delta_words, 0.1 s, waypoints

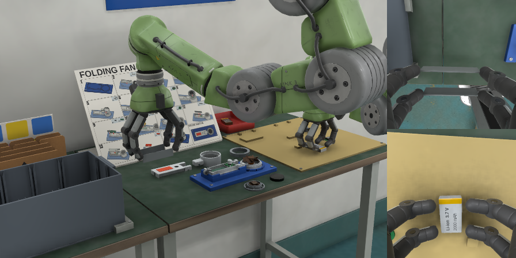R 357 535 1433, 0 100 0, -79 0 -61, 33, tips 18 -25 131, 18 24 131, -18 25 131, -18 -25 130. L -102 396 1092, 0 100 0, 84 0 55, 75, tips 18 43 146, 18 -48 146, -18 -46 146, -18 46 146. Base. Camera 1327, -1 31 95, 100 3 0

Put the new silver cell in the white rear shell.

R right 0 close 7t500506500i500494500m500494500r500505500 L right 0 tipaway 0 close 15t500496500i500505500m500504500r500497500 B500500500
